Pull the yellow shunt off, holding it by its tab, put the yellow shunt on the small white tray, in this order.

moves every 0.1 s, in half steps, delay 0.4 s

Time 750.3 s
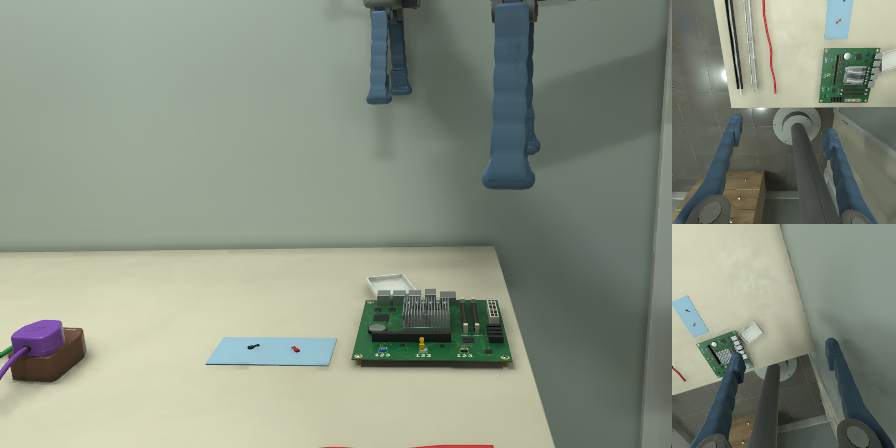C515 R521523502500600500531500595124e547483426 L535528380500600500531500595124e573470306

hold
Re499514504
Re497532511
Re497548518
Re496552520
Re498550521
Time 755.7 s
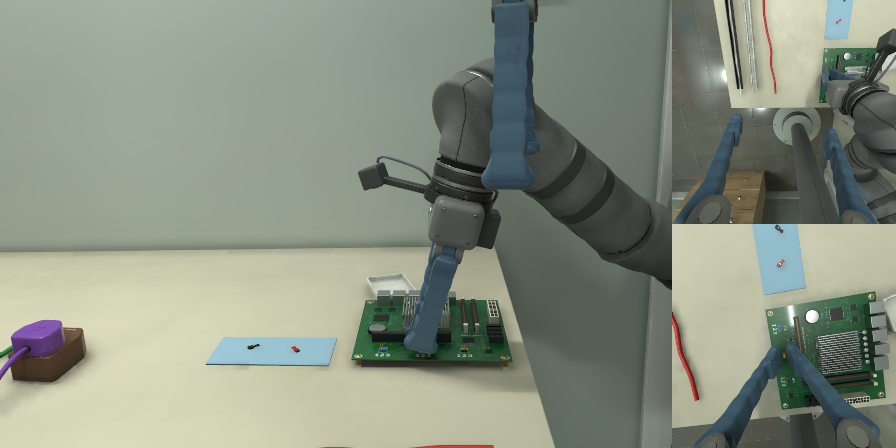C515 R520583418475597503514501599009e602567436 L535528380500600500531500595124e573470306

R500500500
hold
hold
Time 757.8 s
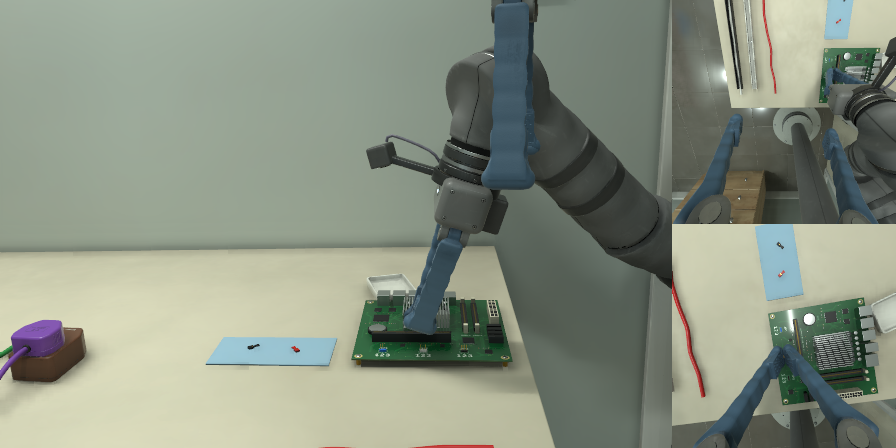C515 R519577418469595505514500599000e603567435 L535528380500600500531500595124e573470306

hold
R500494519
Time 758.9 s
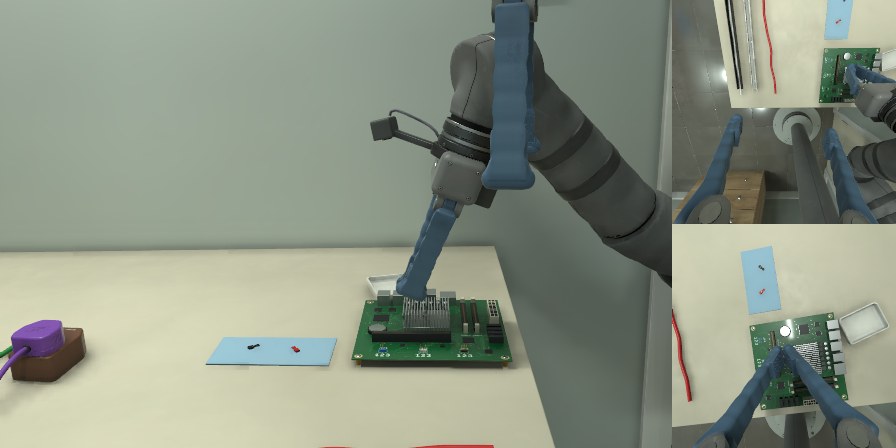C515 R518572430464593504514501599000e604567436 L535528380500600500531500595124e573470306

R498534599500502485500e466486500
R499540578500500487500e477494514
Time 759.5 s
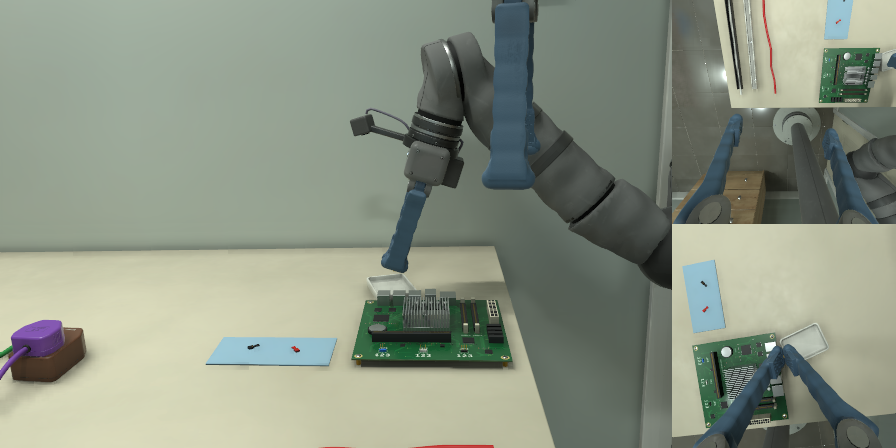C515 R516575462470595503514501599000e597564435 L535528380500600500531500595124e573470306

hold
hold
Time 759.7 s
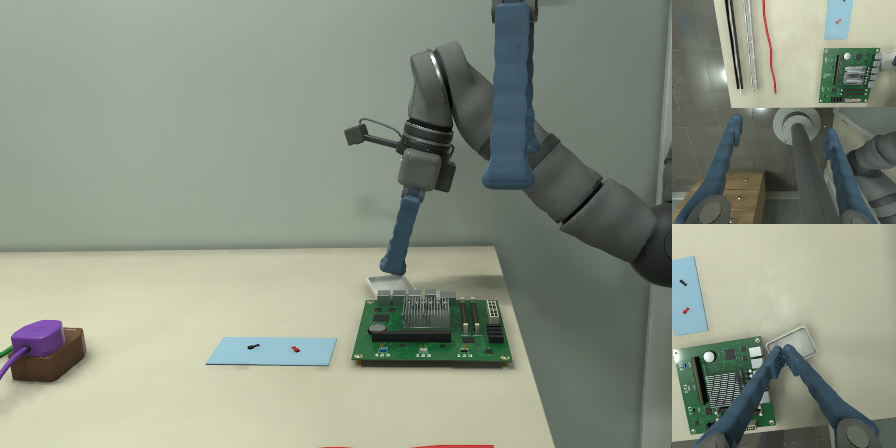C515 R516579467473596504514500599000e596564437 L535528380500600500531500595124e573470306

hold
R499510503
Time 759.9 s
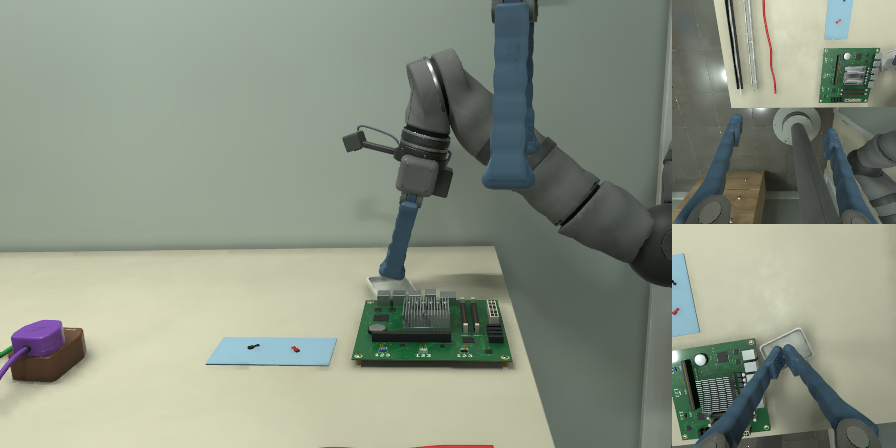C515 R516580468474596504514500599000e596565439 L535528380500600500531500595124e573470306

R497520505
R497522505
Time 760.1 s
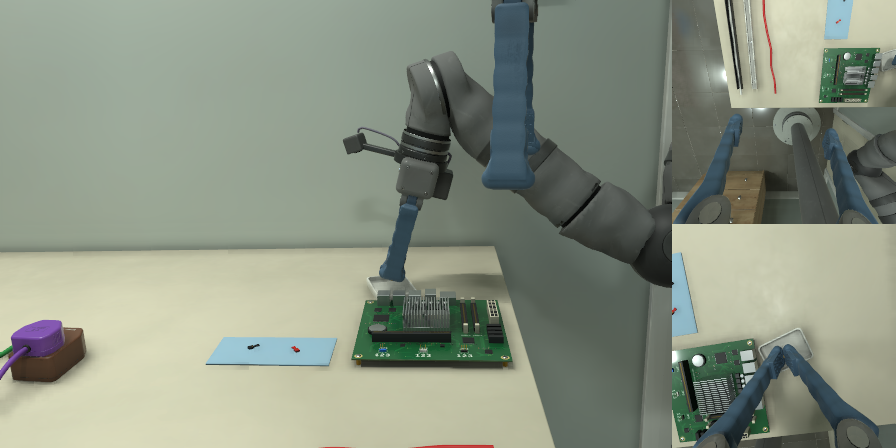C515 R516581469474596504514500599000e597565439 L535528380500600500531500595124e573470306

R499518503
R500510500500500500500
hold
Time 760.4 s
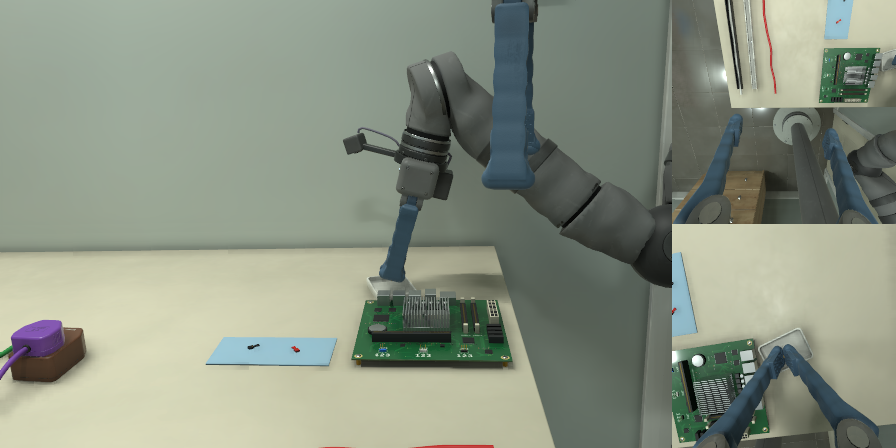C515 R516581469474596504514500599000e597565439 L535528380500600500531500595124e573470306

hold
hold
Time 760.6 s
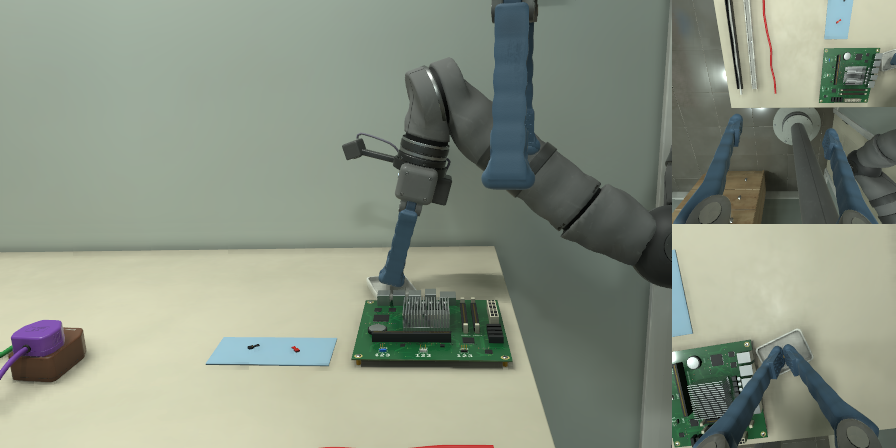C515 R516584469474597504514500599000e598565439 L535528380500600500531500595124e573470306

R500500500500500500510
R500500500500500500504
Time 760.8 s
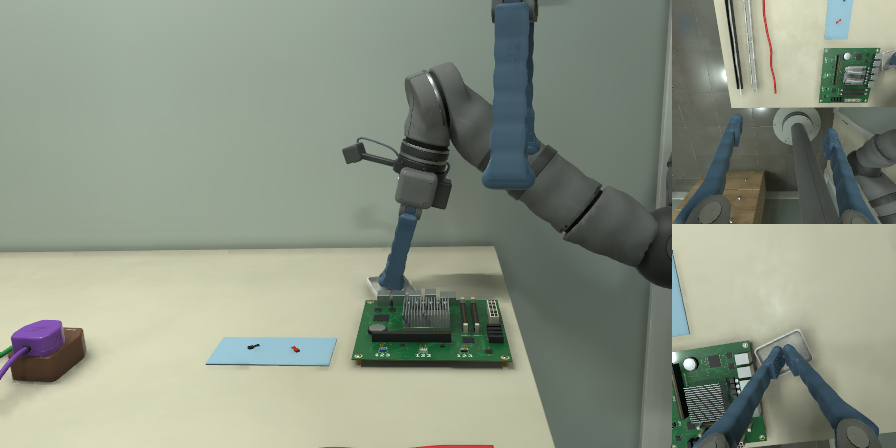C515 R516585469474596504514500599000e598566439 L535528380500600500531500595124e573470306

R500498500
R504488501
R506474500e495500510
R504454499501500504500e490498509
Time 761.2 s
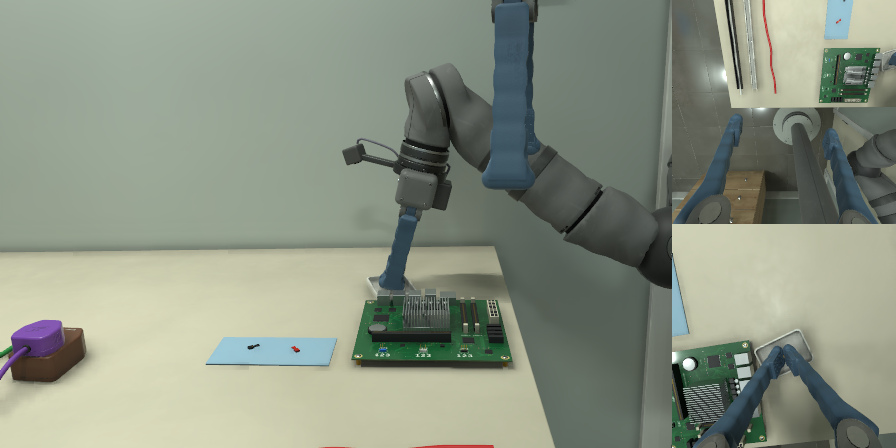C515 R516585469474597504514500599000e598566438 L535528380500600500531500595124e573470306

R500438500501500510530e484490488
R497420499501500516500e475478460
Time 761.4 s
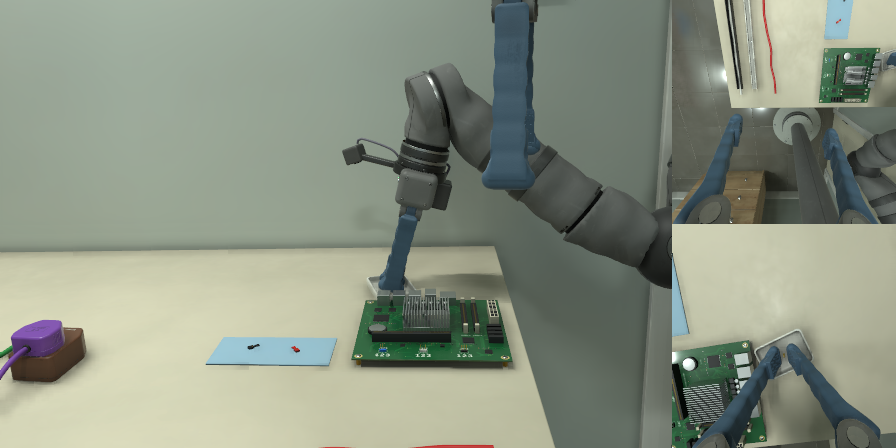C515 R516585469474597504514500599010e598566438 L535528380500600500531500595124e573470306

R497410499502500518500e467470443
R498418501503500516500e469470447
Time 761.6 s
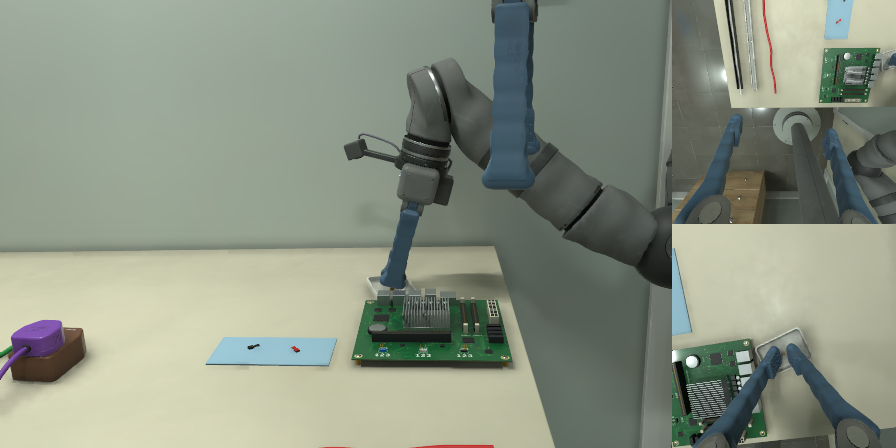C515 R517582469474596504514500599010e598566439 L535528380500600500531500595124e573470306

R500436500504500511500
R500462500502500508500
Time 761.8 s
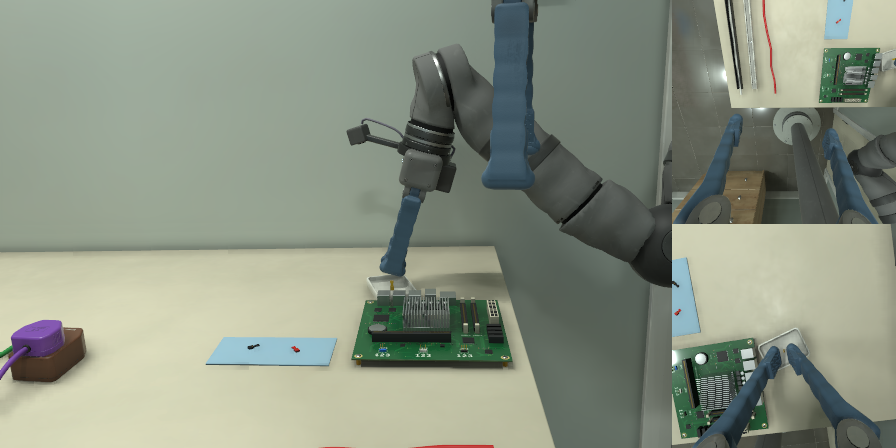C515 R517577469471596504514500599010e597565439 L535528380500600500531500595124e573470306

R500480500
hold
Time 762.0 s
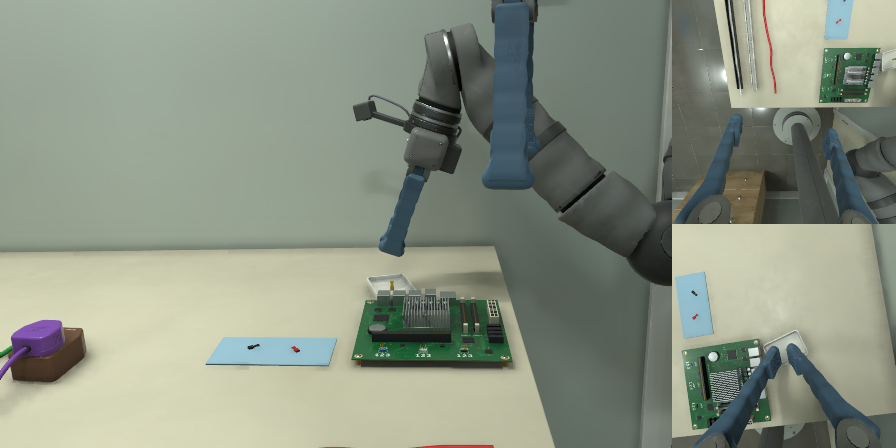C515 R516571469467594505514500599010e594563435 L535528380500600500531500595124e573470306

hold
hold
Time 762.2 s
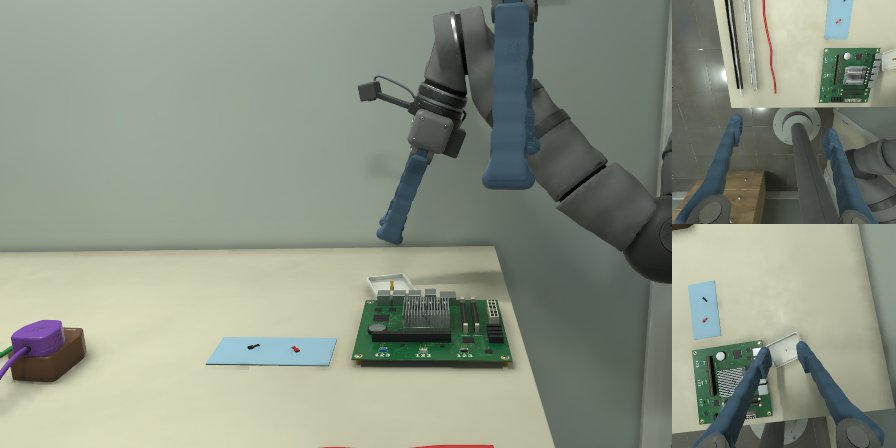C515 R516565469463593505514500599040e592561431 L535528380500600500531500595124e573470306

hold
hold
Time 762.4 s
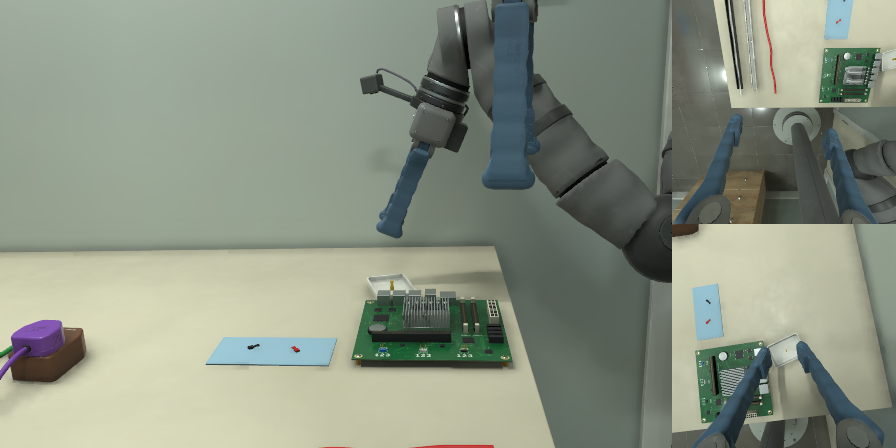C515 R516563469461592506514500599040e591560430 L535528380500600500531500595124e573470306

hold
hold
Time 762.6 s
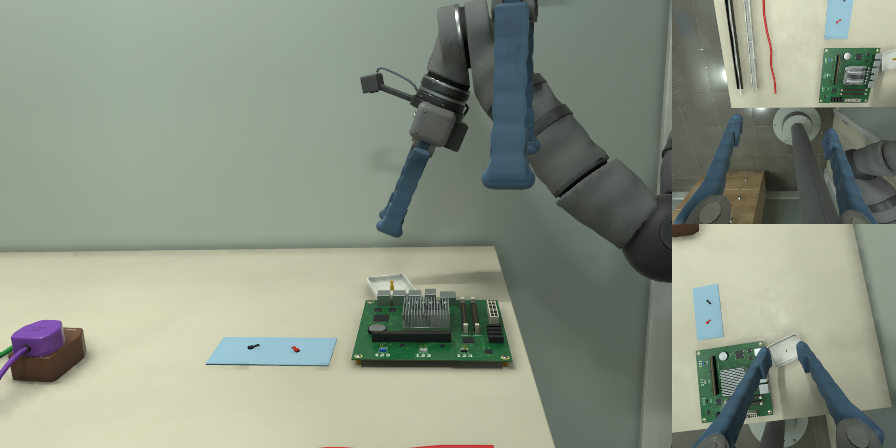C515 R516563469461592506514500599040e591560429 L535528380500600500531500595124e573470306

hold
hold
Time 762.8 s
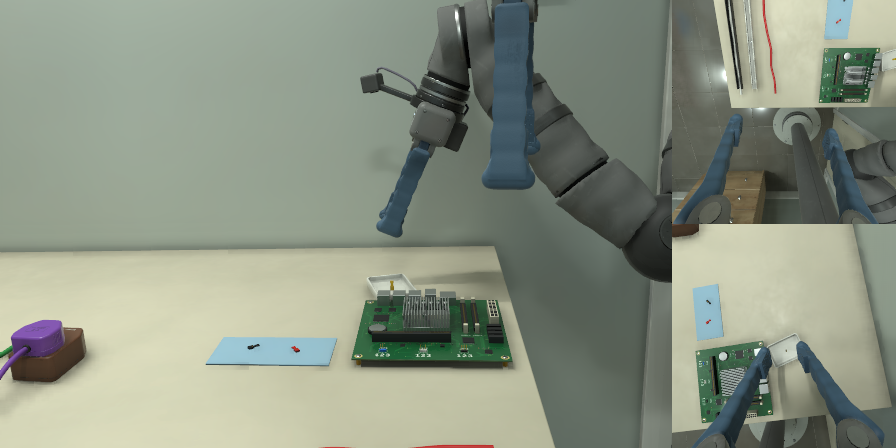C515 R516563469461592506514500599040e591560429 L535528380500600500531500595124e573470306

hold
hold
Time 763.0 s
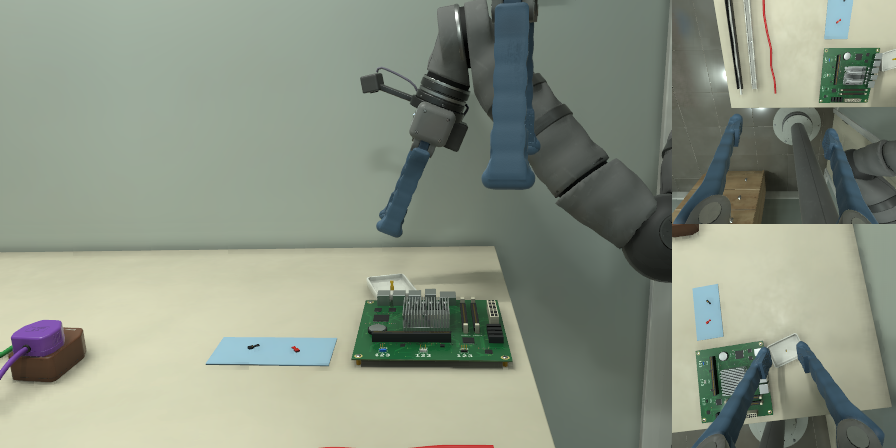C515 R516563469461592506514500599040e591560429 L535528380500600500531500595124e573470306

hold
hold
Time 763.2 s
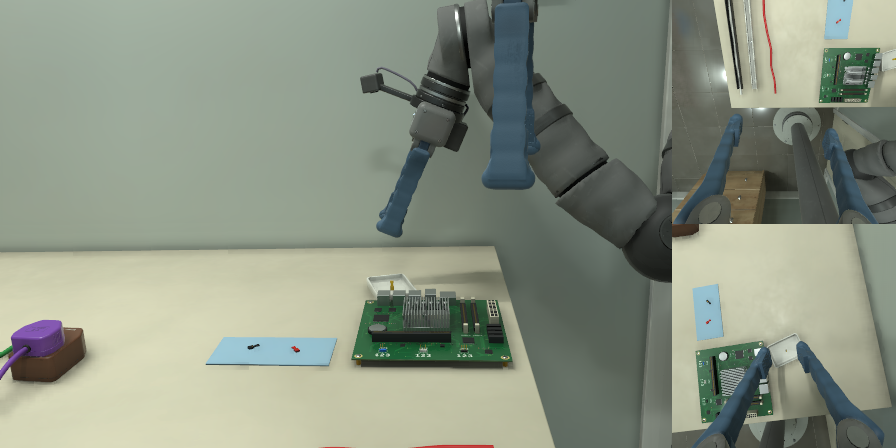C515 R516563469461592506514500599040e591560429 L535528380500600500531500595124e573470306

done
